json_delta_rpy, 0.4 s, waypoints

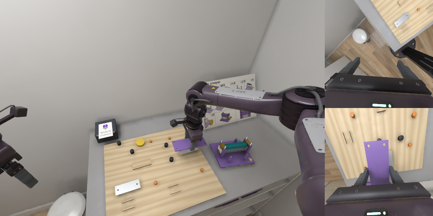R 526 -298 147, 0 1 -100, 100 -9 0, 57. L 453 271 351, 0 0 -100, -71 -70 1, 110. Base. Camera 138 -28 742, 73 -25 -64, -32 -95 0

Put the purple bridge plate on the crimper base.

{"right": {"position": {"x": -29.8, "y": -160.2, "z": 11.3}, "rotation": {"roll": -0.1, "pitch": -0.2, "yaw": -3.2}, "grip": 0.46}, "left": {"position": {"x": 0.1, "y": -0.7, "z": 0.3}, "rotation": {"roll": 0.1, "pitch": 0.0, "yaw": 0.0}}, "base": {"forward": 0.1, "left": 0.0, "turn_left": 0.0}}
